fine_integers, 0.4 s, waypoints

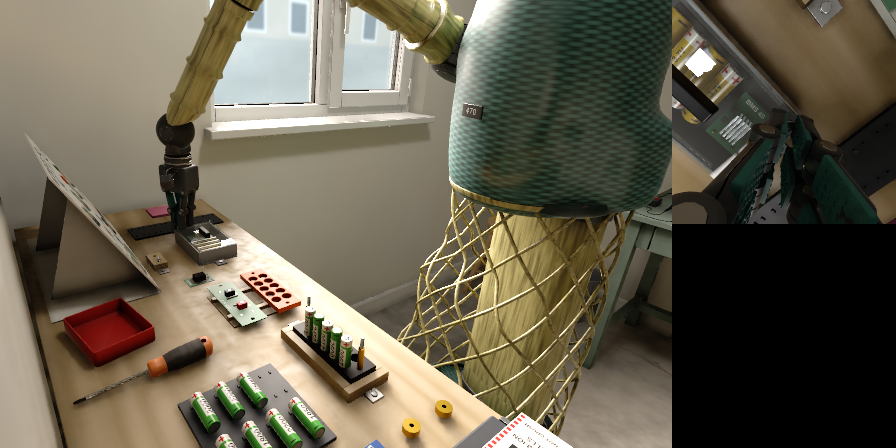R 782 -348 56, 1 0 -100, 70 -71 0, 7. Base. Camera 872 729 484, -41 -83 -38, -91 42 6
78219,-34755,5639,29027,11969,73,734,0,0,0

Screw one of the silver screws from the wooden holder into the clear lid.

79208,-35086,5617,22276,22103,62,1808,0,0,4
